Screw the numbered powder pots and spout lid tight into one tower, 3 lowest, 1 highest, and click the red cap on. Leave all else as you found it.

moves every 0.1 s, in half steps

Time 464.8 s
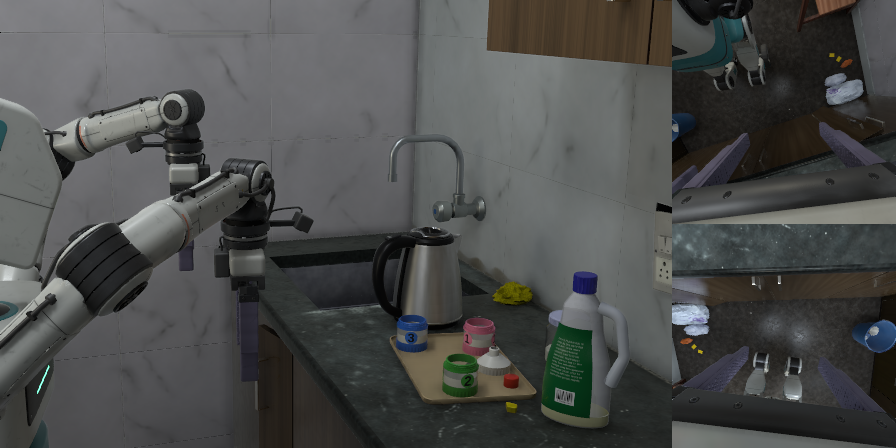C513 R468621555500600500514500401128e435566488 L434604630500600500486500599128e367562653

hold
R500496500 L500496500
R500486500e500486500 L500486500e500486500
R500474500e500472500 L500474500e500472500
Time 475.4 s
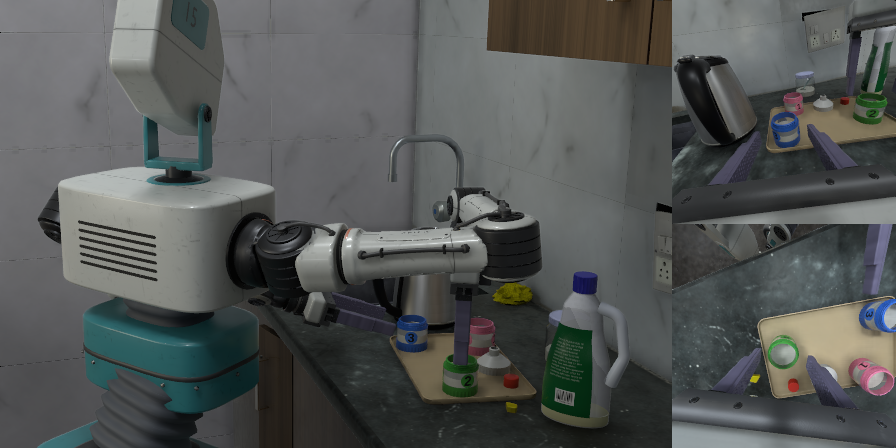C513 R557643616500600500518500598083e559573541 L529646667594531514514500401085e395633687

R498554499 L543520503e533510483
R498554499 L544522506
R500548500 L542522507
R500532500501500498500 L542520507
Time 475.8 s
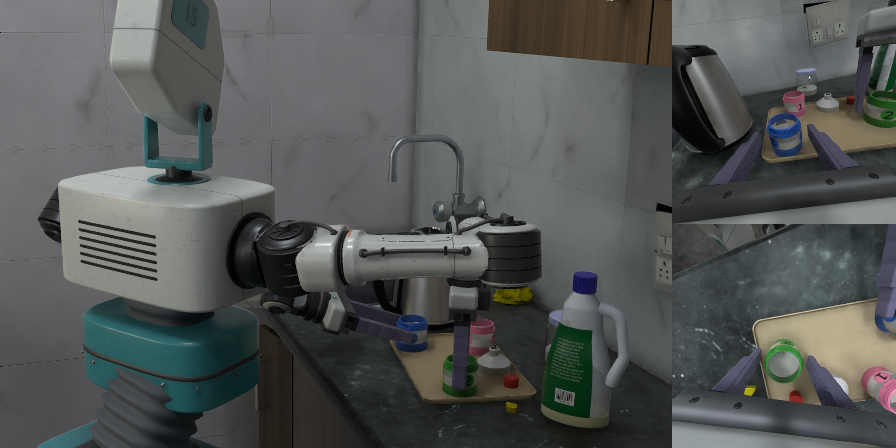C513 R556655616500600500518500598083e559576542 L539651668594531514514500401085e403634683

R500518500 L539518504
L528514503
L518508504
L508504502
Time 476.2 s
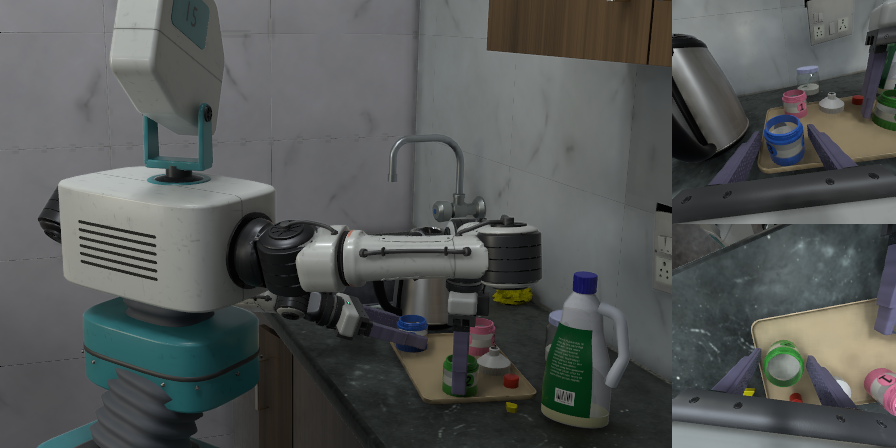C513 R556656616500600500518500598083e559576542 L544653669594531514514500401085e408634681

L502502501
hold
R500500500500500500471 L501500498500500500470
hold
hold
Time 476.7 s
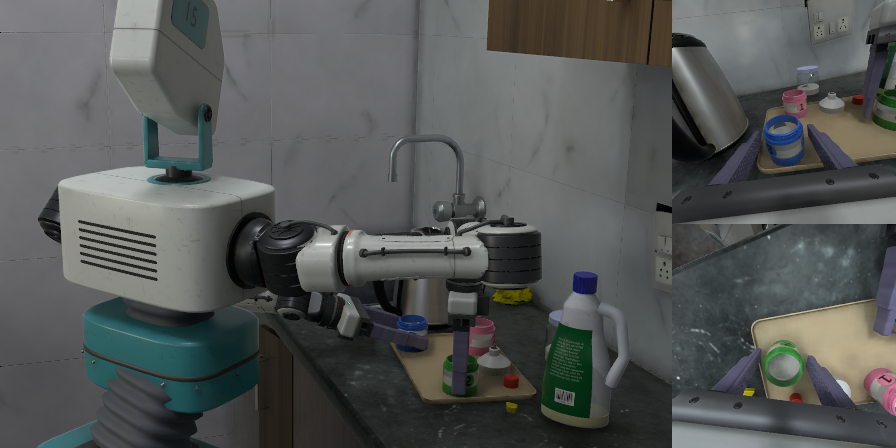C513 R556656616500600500518500598083e559576542 L544653669594531514514500401085e409634681

hold
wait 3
L500500500500500500492
hold
hold
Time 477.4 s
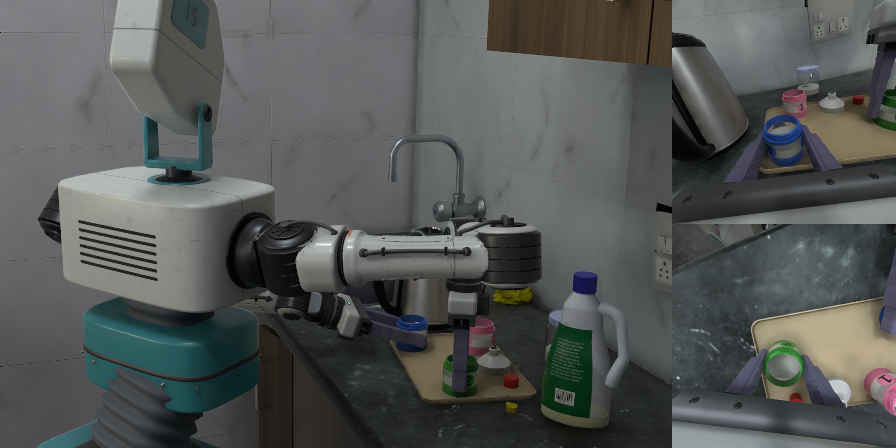C513 R556656616500600500518500598062e559576542 L544653669594531514514500401061e409634681

R498486508500486500500e500486506 L500496500
R496470518500468500500 L503494499
R491452541500446500500 L509492492
R485444567500424500500 L516492484
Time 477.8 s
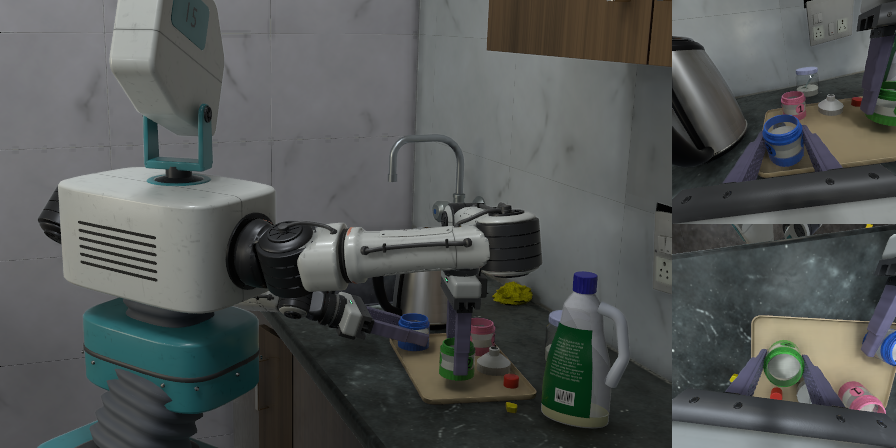C513 R555648623500600500487500599062e560573546 L546652668594531514514500401061e410634681

R482444589500412500500 L521496480
R478452600500408500500e497464600 L526500479
R476462608500406500500 L520504483
R475470610503406499500 L513506487
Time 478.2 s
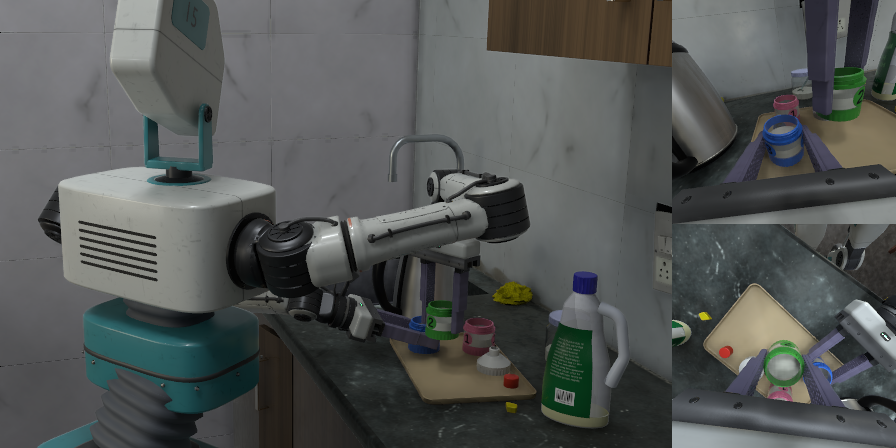C513 R550638645500600499426500568062e559566568 L550653664594531514515500401061e415634678

R476484601502408501500 L506508494
R480496588502414501500e477498583
R487506561503436499500 L500504500
R493510534503460499500
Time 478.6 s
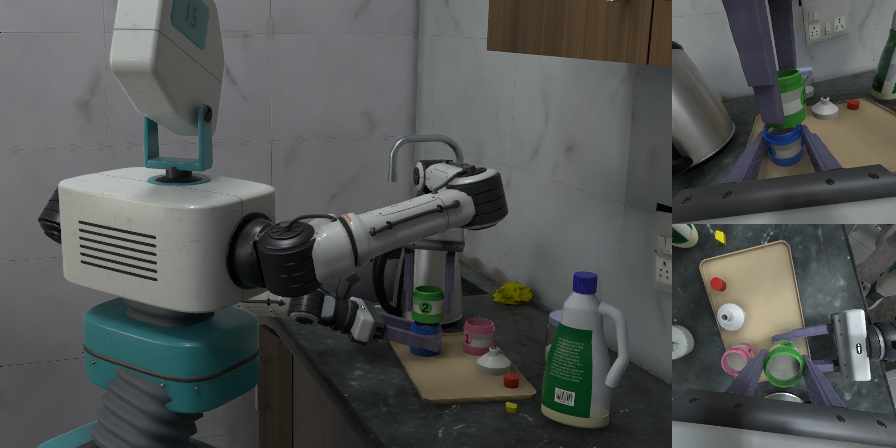C513 R546638661500600500402500519062e555565586 L551653663594531514514500401061e416635677

R499506515502480501500
hold
R500500500
R501500498501500498500
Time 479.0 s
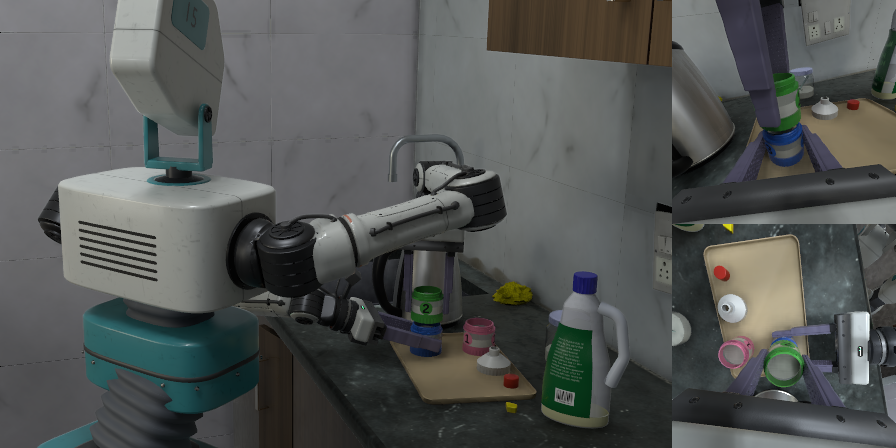C513 R546639662500600500401500513062e555566588 L551653663594531514514500401061e416635677

R501500498
hold
hold
R500504500500498500500
R500510500499496502500
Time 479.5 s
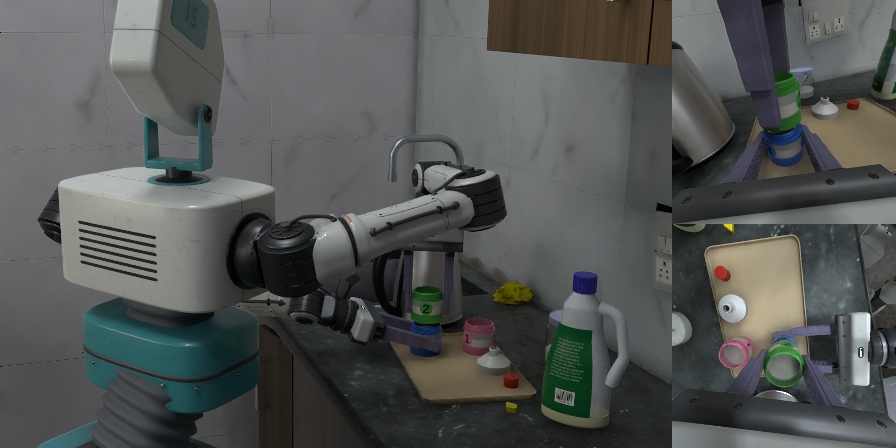C513 R546639662501600500401500513062e555566587 L551653663594531514514500401061e416635677

R500516500499494502500
R502518501500492500500
R502514501501492498500
R500510500
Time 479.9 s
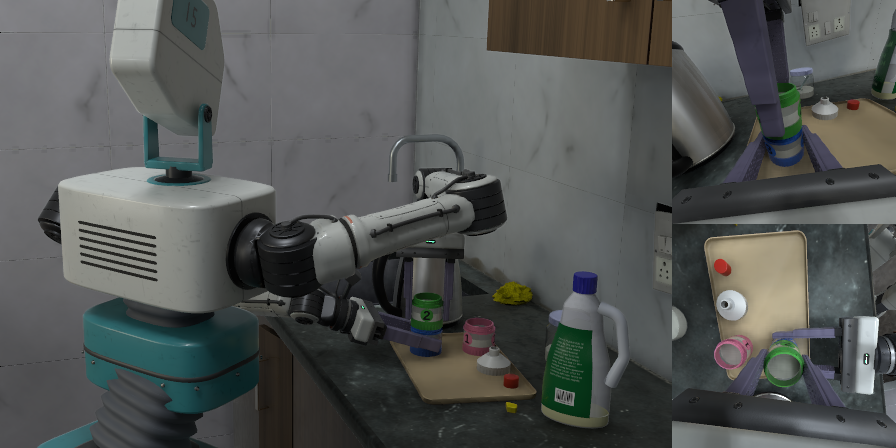C513 R546642662500600500400500507062e555568588 L551653663594531514514500401061e416635677

R500506500500498500500
hold
hold
R501504498500544500500
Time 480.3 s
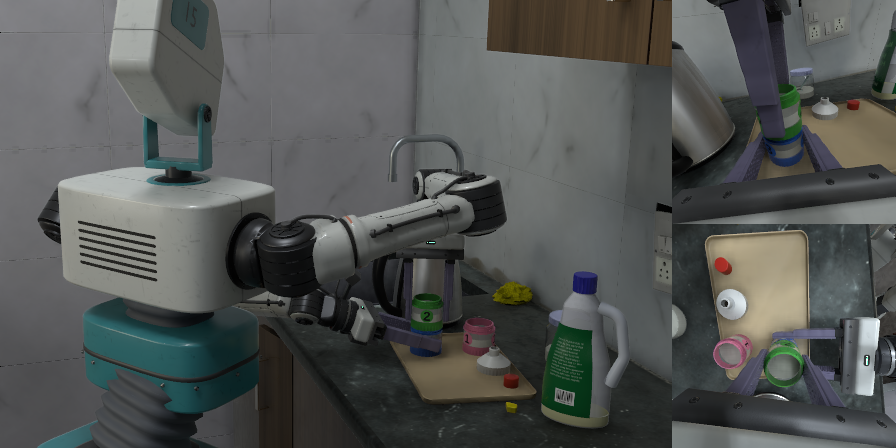C513 R546642662500600500400500506062e555568588 L551653663594531514514500401061e416635677

R501506498500590500500e498490499
R500506500500606500500
R500506500498608499500
R503506499500608500500e498490499
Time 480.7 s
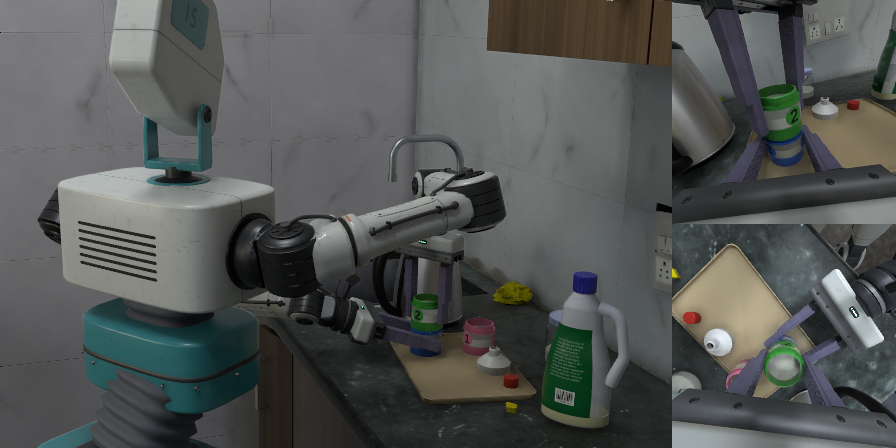C513 R546643662500600500429500571062e555567588 L551653663594531514514500401061e416635677

R503506499500608500500
R503506499498608499500
R503506499498608499500e497492503
R503506499500608500500
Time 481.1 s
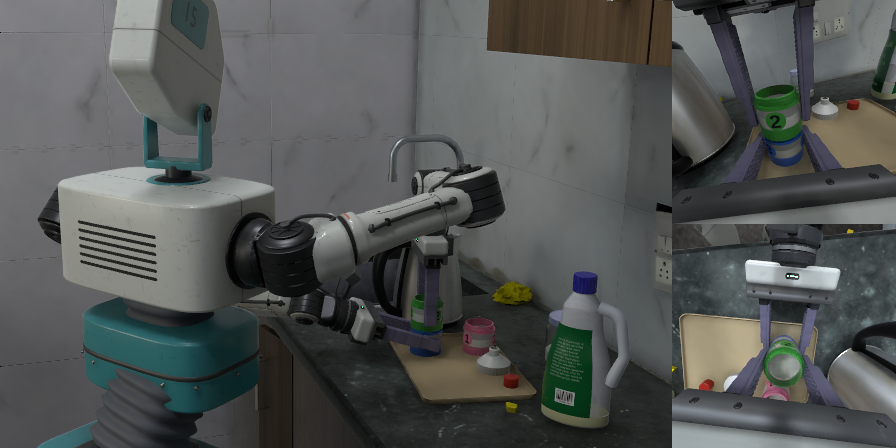C513 R546643663500600500501500600062e554565588 L551653663594531514514500401061e416635677

R503506499500608500500e497492503
R503506499500608500500
R501506498500608500500e495486503
R501506498500608500500
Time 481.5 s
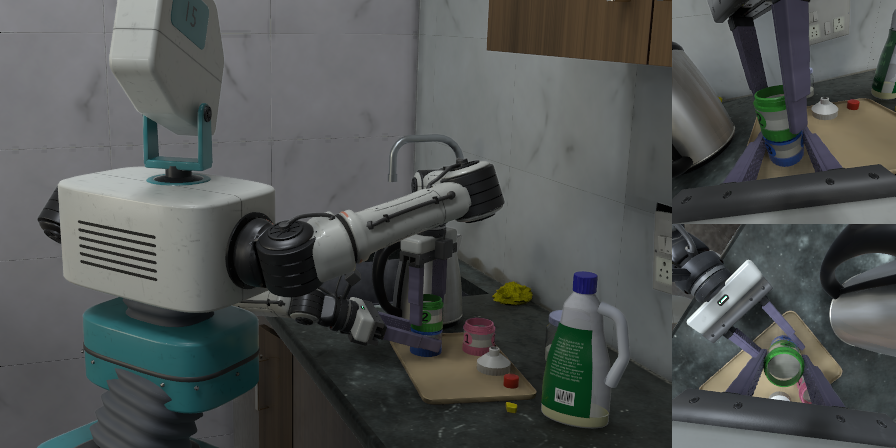C513 R546643663500600500566500575062e553562589 L551653663594531514514500401061e416635677

R501506498499608502500
R501506498499608502500e495488503
R501506498500608500500
R501506498500608500500
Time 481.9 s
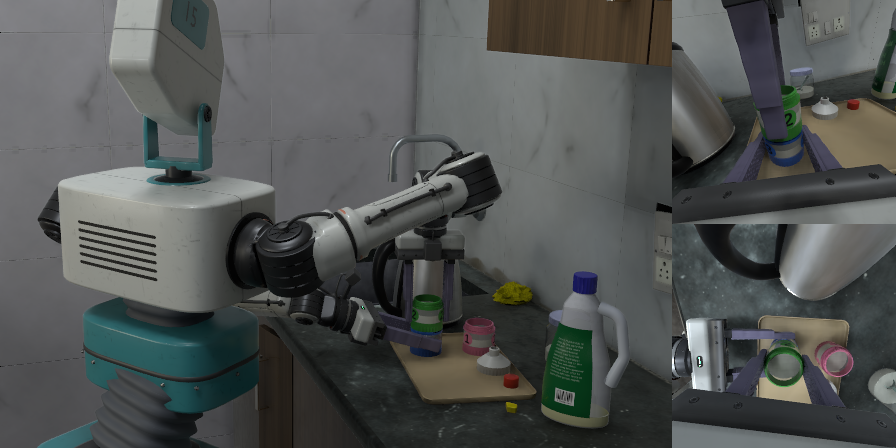C513 R546643663500600500600500505062e552560589 L551653663594531514514501401061e416635676

R501506498500608500500e496488501
R501506498500608500500
R501506498500608500500e493484502
R501506498500608500500e498494499
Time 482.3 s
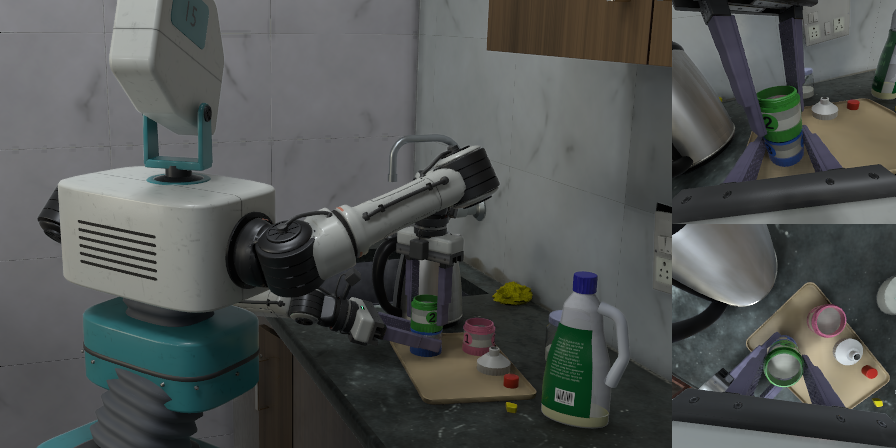C513 R546643663500600500566500425062e551557590 L551653663594530514514500401061e416635676

R501506498500608500500
R501506498500608500500
R501506498500604500500e501502496
R501506498500580500500e506510496
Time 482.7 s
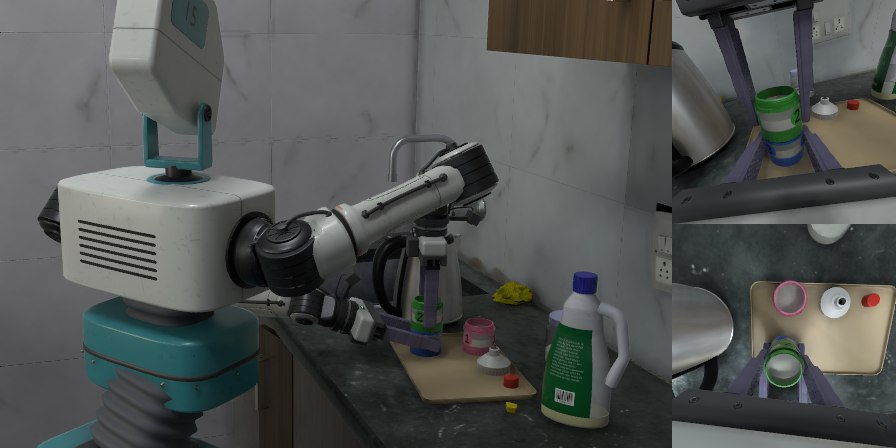C513 R546643662500600500493499400062e551557590 L551653663594531514514500401061e416635676

R501506498501556498500
R501506498501544498500
R500506500500540500500
R500506500500540500500
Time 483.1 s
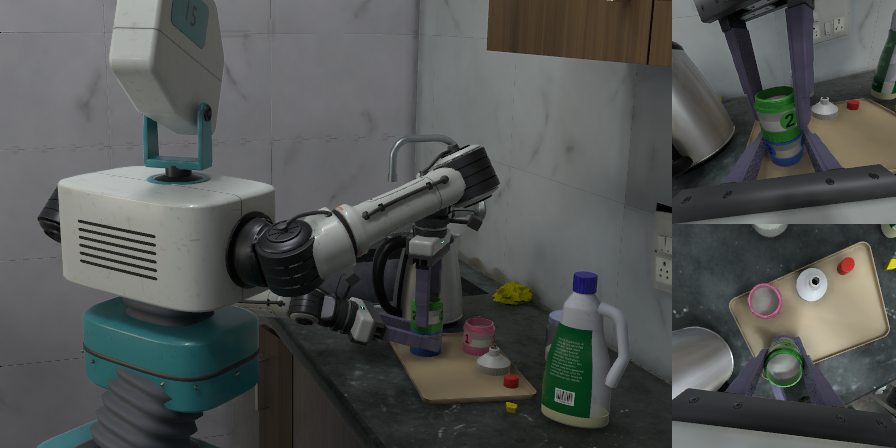C513 R546643662500600500458500409062e551557590 L551653663594531514514500401061e416635676

R500506500501540498500
R500506500501540498500
R500506500500540500500
R500506500500540500500e494488500
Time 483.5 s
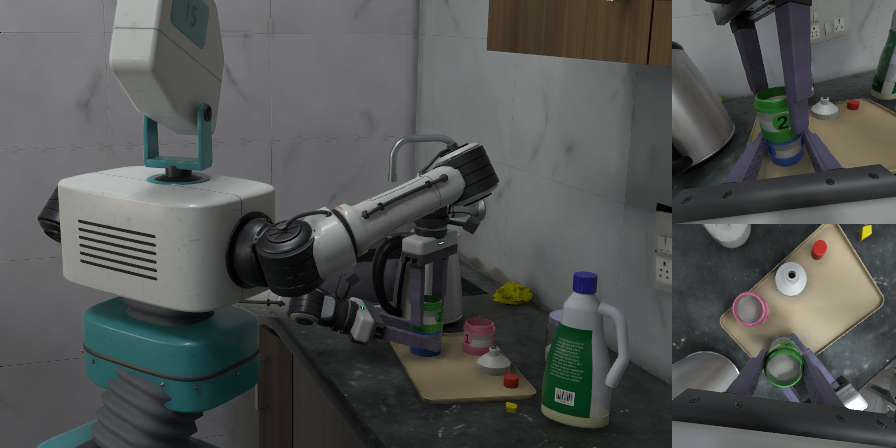C513 R546643662500600500433500426062e551557590 L551653663594531514514500401061e416635676

R500506500501540498500
R500506500501542498500
R500506500500542500500
R500506500500540500500
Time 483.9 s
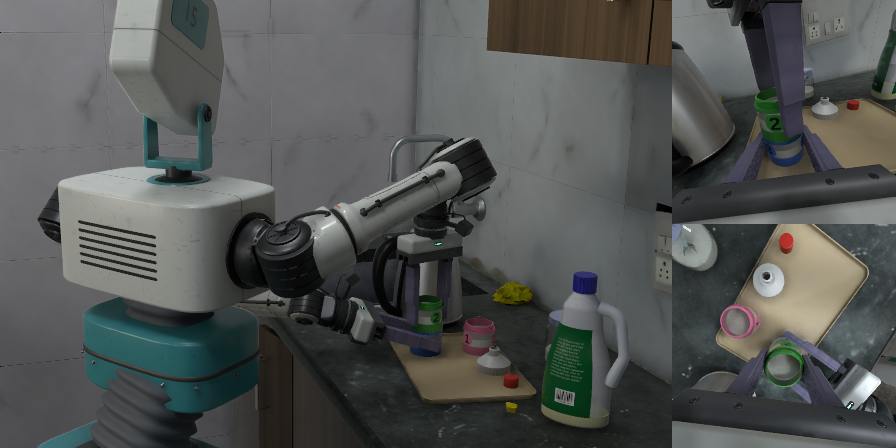C513 R546643662500600500416500446062e550555590 L551653663594531514514500401061e416635677

R500506500500538500510
R500504500500524500500
R500502500500502500500
R500500500501456498500
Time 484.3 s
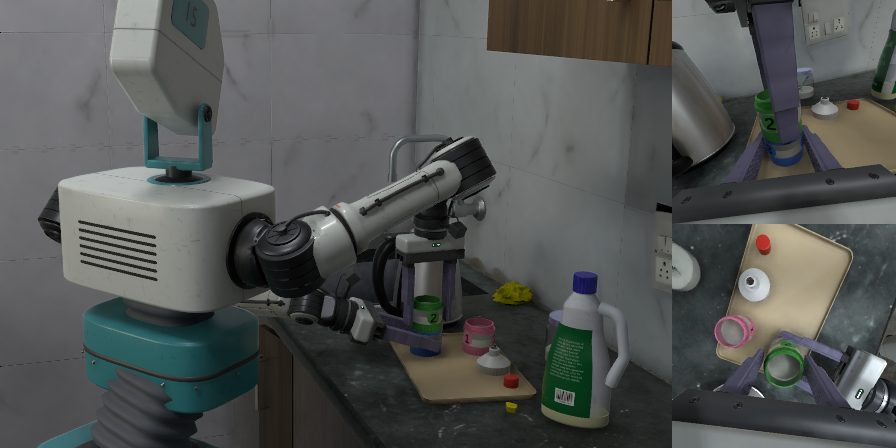C513 R546644662500600500407500463072e549554590 L551653663594531514514500401061e416635677

R500498500501412498500e506510496
R500498500500392500500
R502500501500390500500e508514496
R502500501500390500500
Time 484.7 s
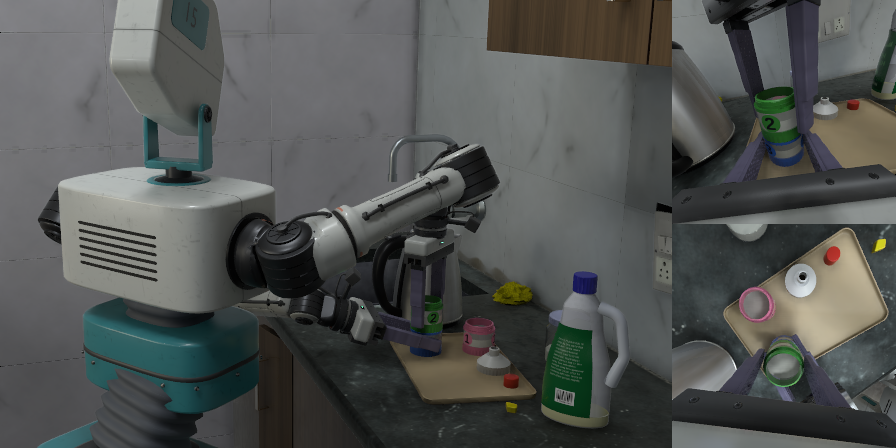C513 R546644662500600500456500410072e551557589 L551653663594531514514500401061e416635677

R500500500500388500500
R500500500500388500500e505512497
R500500500500396500500
R499500502500436500500
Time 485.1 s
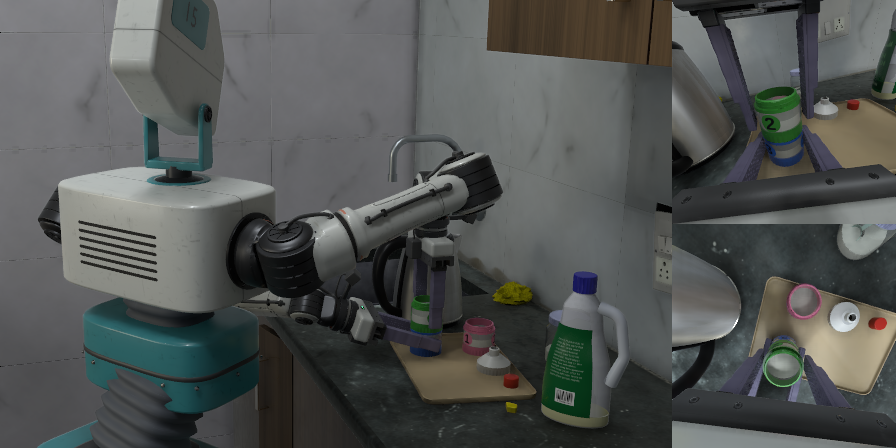C513 R546643662500600500527500404072e552560589 L551653663594531514514500401061e416635677

R500502500500478500500
hold
R500500500500500500483
hold
hold
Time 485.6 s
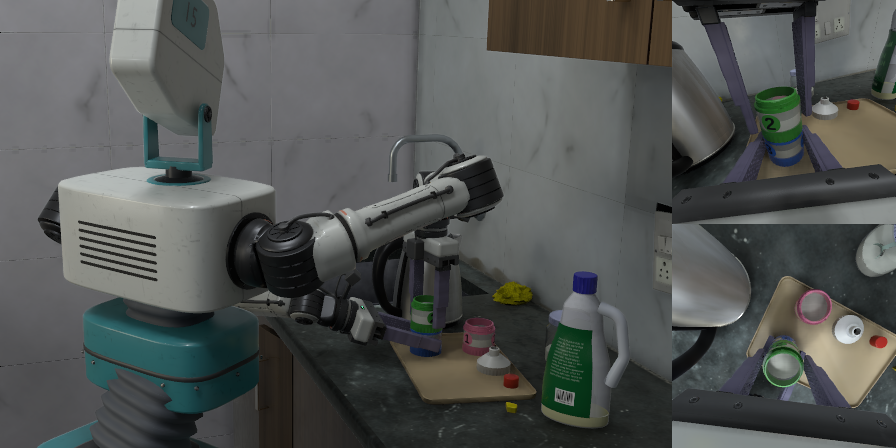C513 R546644662500600500545500411072e553561589 L551653663594531514514500401061e416635677

hold
hold
hold
R501500498500504500500
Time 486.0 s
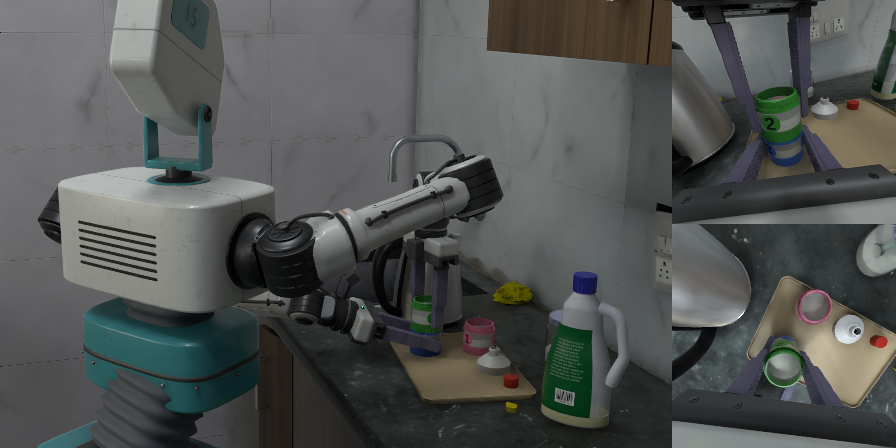C513 R546644663500600500545500411061e553561589 L551653663594531514514500401061e416635677

R501500498500518500492
R500500500498532499500
R500500500498540499500 L499500502
R500500500500542500500e496488499
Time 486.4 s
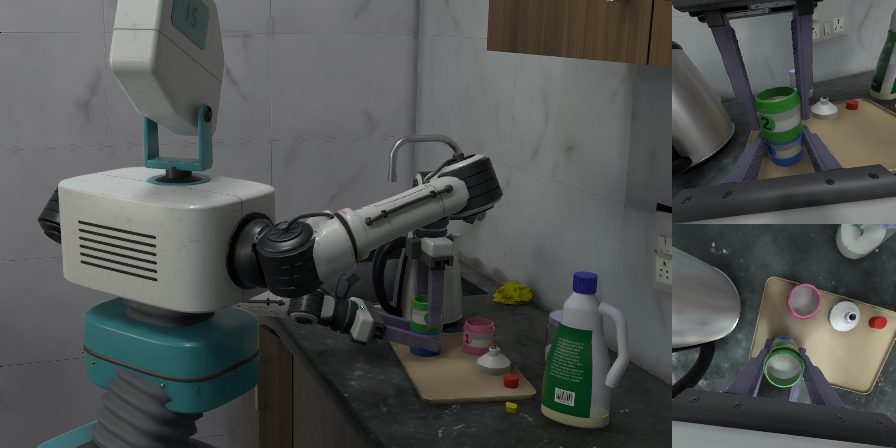C513 R546644663500600500522500402061e552561589 L551653663594531513514500401061e416635677

R501500498500542500500
R501500498500542500500
R500500500498544499500
R500500500498542499500
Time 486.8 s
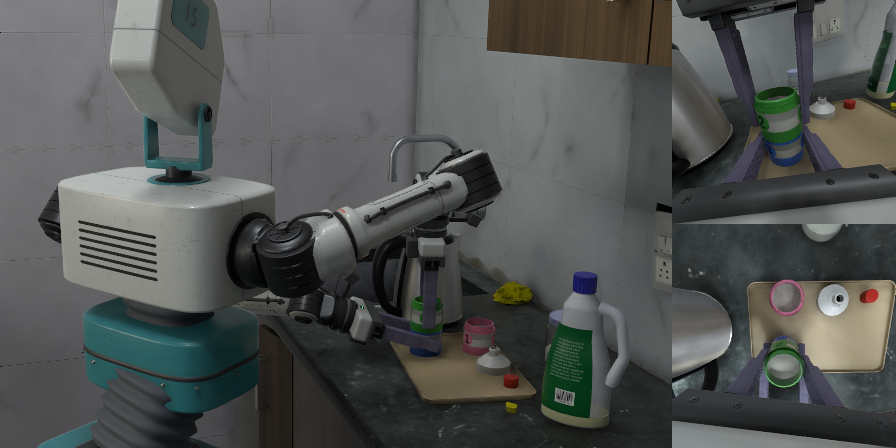C513 R546644662500600500498500400061e552559589 L551653663595531511511500401061e415634678

R500500500500498500500 L500500500500494500500
L501500503
hold
hold
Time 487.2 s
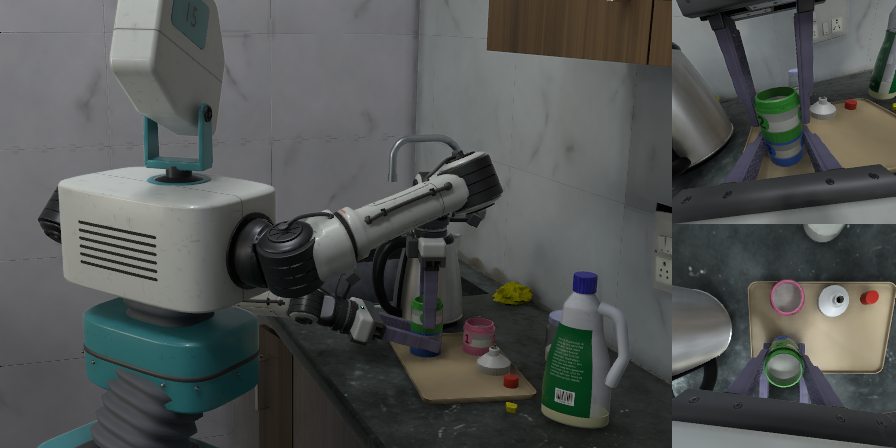C513 R546644662500600500500500400061e552560589 L551653662594531512513500401061e415634677

hold
R499500502500514500500
R500500500500524500500
R501500503500526500500 L501500503500496500500
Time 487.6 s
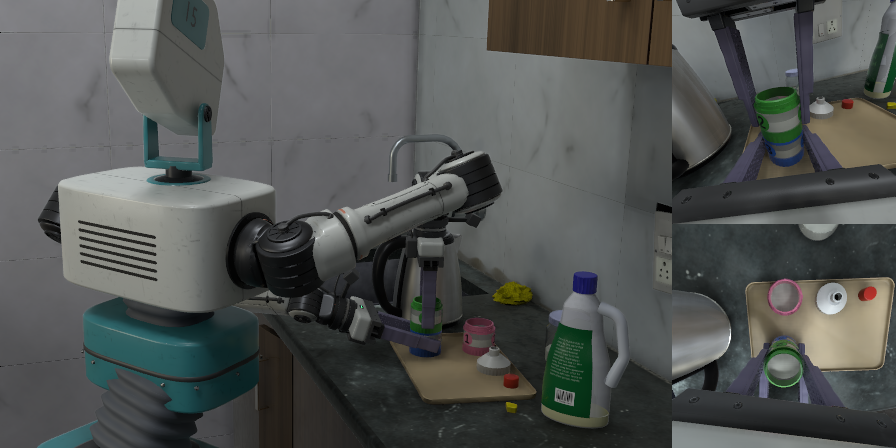C513 R546644662500600500495500400061e552560589 L551653662595531508508499400061e415633679

R501500503500524500522
hold
R502500501502518501500
hold
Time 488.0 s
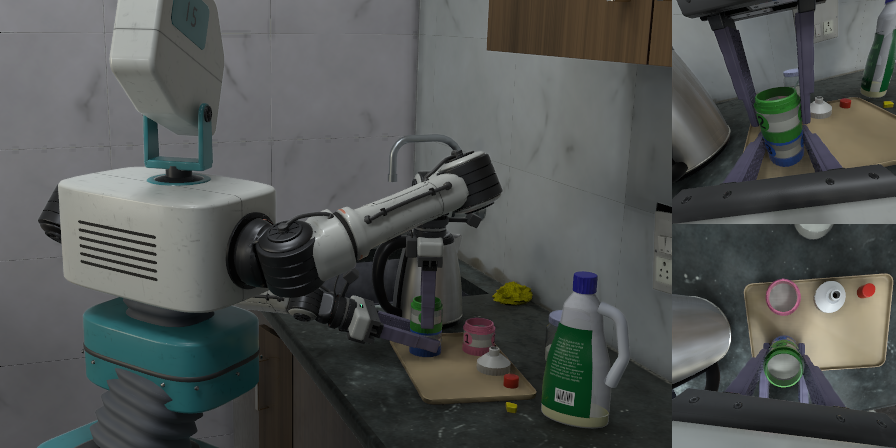C513 R546644662500600500492500400063e552560589 L551653662595531506506500400061e415632680

hold
R500500500500510500500
hold
L501500498500502500500
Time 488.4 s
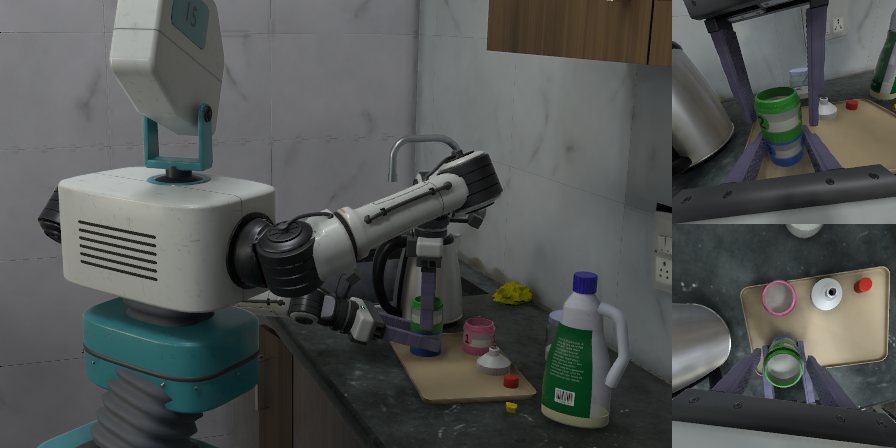C513 R546644662500600500485500401083e552559589 L551653663594531513514500401061e416635677

hold
hold
R500490500500486500500e497494501
R500478500500470500500e496488499
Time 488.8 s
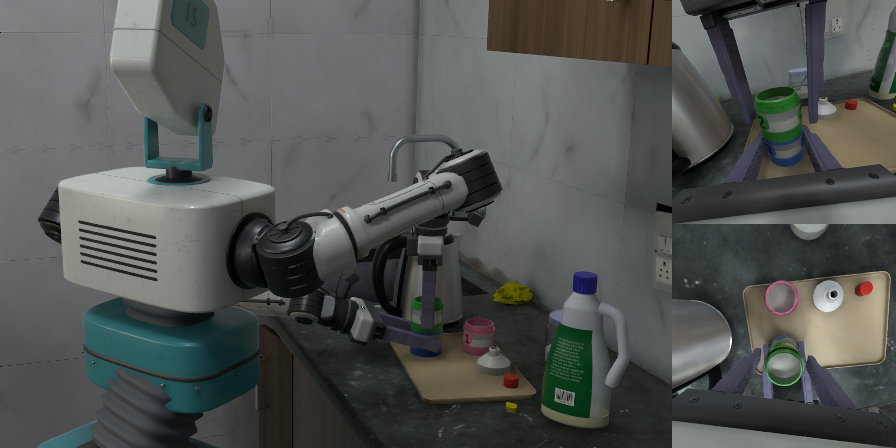C513 R546643662500600500489500401083e552559589 L551653663594531512513500401061e416634677

R502460501500448500500e497488495 L500500500500502500500
R506446500500426500500e498488493
R516438501500414500500
R527440502500410500500
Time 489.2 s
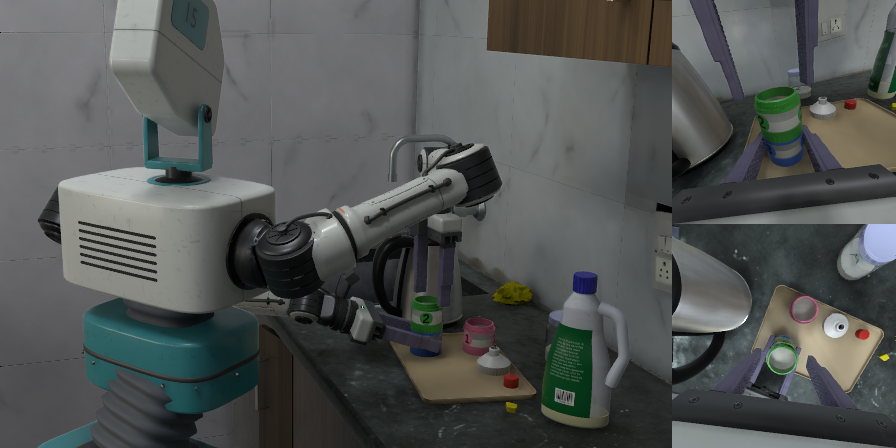C513 R549630662500600500546500411083e552556587 L551653663594531511512500401061e416634678

R539446504500408500500
R547454503498408499500e496496505
R555466505499408497500e496500511
R559478506501406498500e498508514
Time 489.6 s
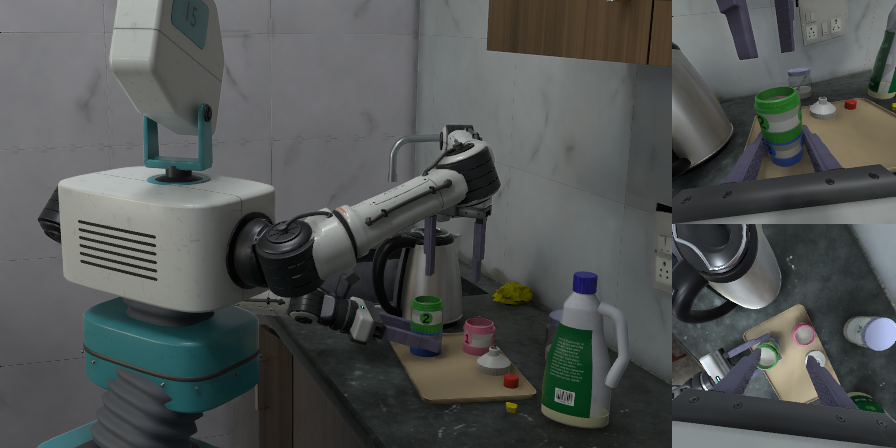C513 R560621663500600500592500461083e551556588 L551653663594531512512500401061e415634678

R559502505500406500500e499518515 L500500500
R555520505501408498500e504526514
R545542504501408498500e506530508
R533556502501408498500e506528506
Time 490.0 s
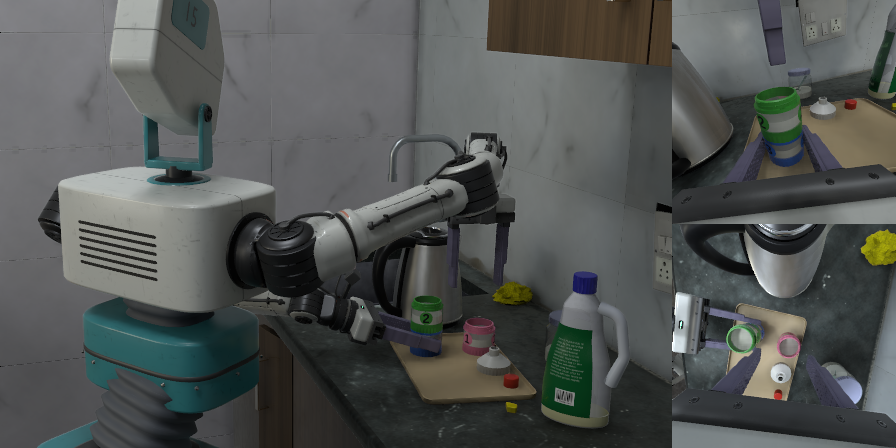C513 R570627664499600500595501530083e552562591 L551653663594531511512500401061e415634678

R520562502501410498500
R512558502501418498500
R506546500501438498500
R502530501500460500500
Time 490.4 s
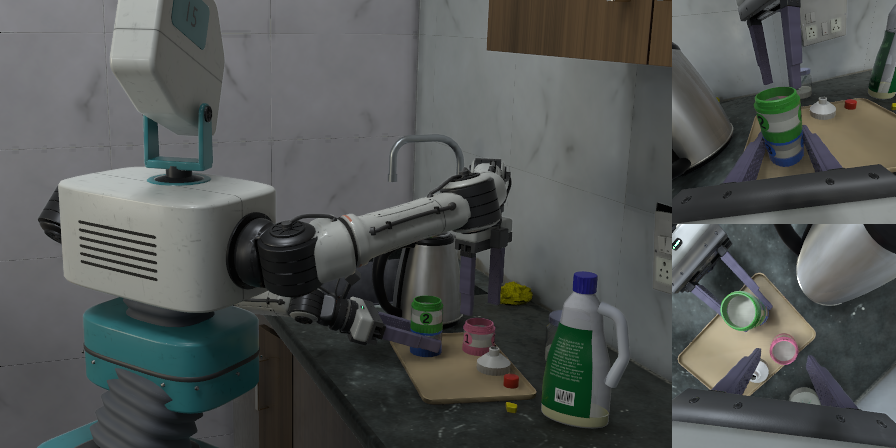C513 R573638664500600500567500575083e553568592 L551653663594531512512500401061e415634678

R499514502500480500500
hold
hold
hold
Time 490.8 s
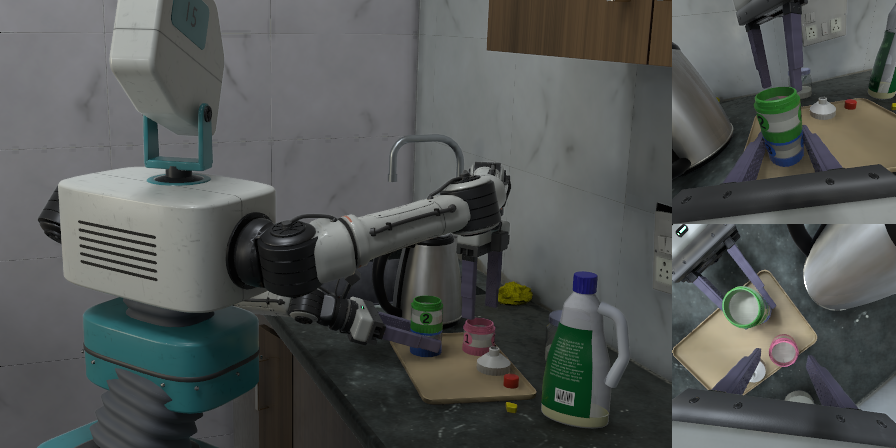C513 R573639665500600500562500578083e553570592 L551653663594531511512500401061e415634678

R501510498
R501524498
R500544500
R501556503e501520503
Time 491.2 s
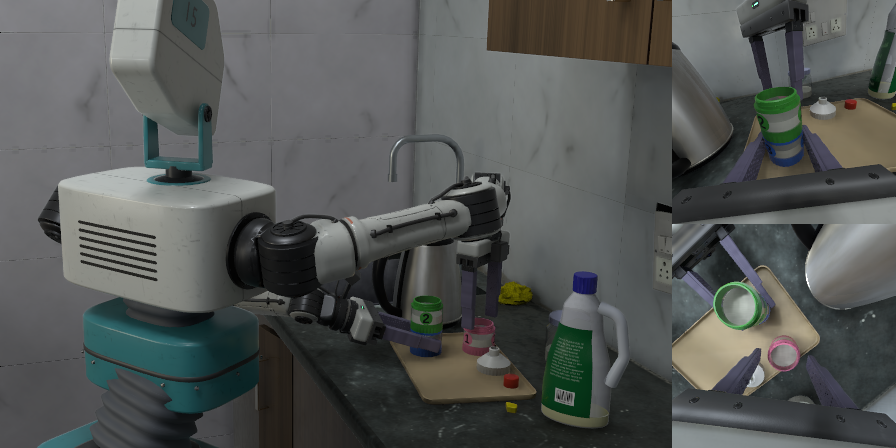C513 R573644664500600500563500578083e554572592 L551653663594531512512500401061e415634678

R500558500e501520503
R500548500e501520503
R500534500e500514500
R499518502
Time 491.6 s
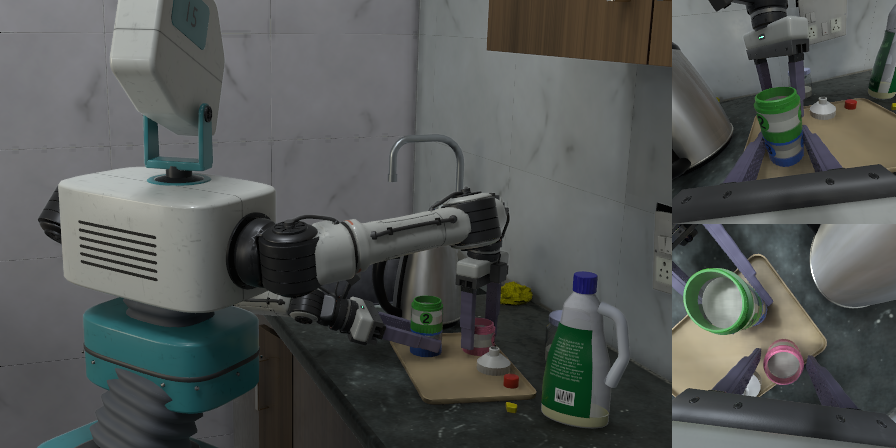C513 R573655665500600500563500578083e554576593 L551653663594531512512500401061e415634678

hold
R500502500
R500500500500500500471
hold
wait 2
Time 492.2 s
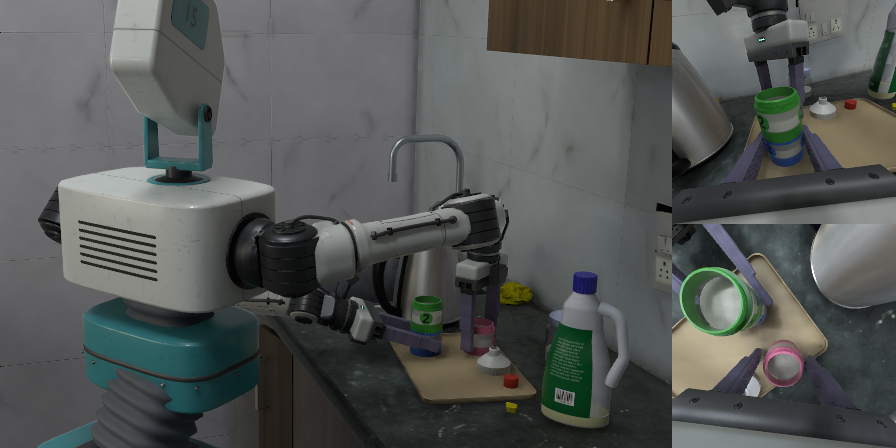C513 R573656665500600500563500578073e554576593 L551653663594531511512500401061e415634678

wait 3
R500500500500500500492
hold
hold
R500484500500484500500
